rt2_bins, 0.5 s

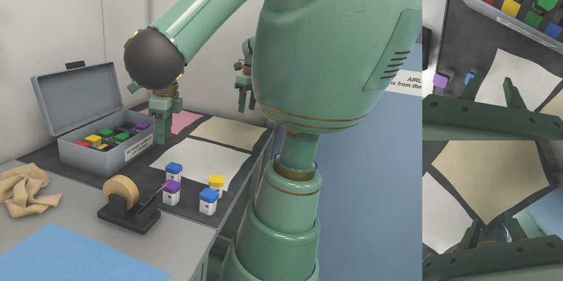R 263 -68 130, 0 0 -100, 0 -100 0, 49. L 255 302 113, 0 0 -100, 56 -83 0, 45. Base. Camera -351 743 455, 63 -66 -42, -69 -72 9

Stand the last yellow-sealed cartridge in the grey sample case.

0 128 128 128 128 128 128 141 54 112 125 129 127 146 151 128 128 128
